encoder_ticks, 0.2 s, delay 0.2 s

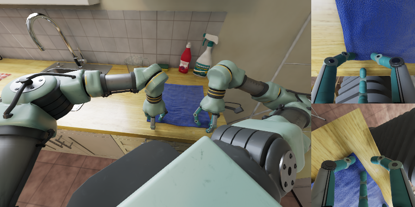R joints -44 73 54 141 -122 140 90, 161 -380 21, -30 24 -93, 19 96 19, 43, tips 0 -30 146, 25 15 146, -25 15 146. L joints 97 -18 -94 90 -114 102 -26, 321 -197 18, -2 2 -100, -19 -98 -1, 44, tips 0 30 147, 26 -15 147, -26 -15 146. Torso joints 328. Camera 89 -48 451, 55 -37 -74, -56 -83 0
1551,2883,2660,3647,660,3638,3072,43,0,-30,146,25,15,146,-25,15,146,3147,1844,983,3068,750,3212,1754,44,0,30,147,26,-15,147,-26,-15,146,328

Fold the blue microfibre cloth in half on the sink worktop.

1552,2883,2651,3644,658,3630,3072,38,0,-26,146,22,12,146,-22,13,146,3145,1842,980,3064,750,3210,1752,38,0,25,147,22,-12,147,-23,-13,147,328
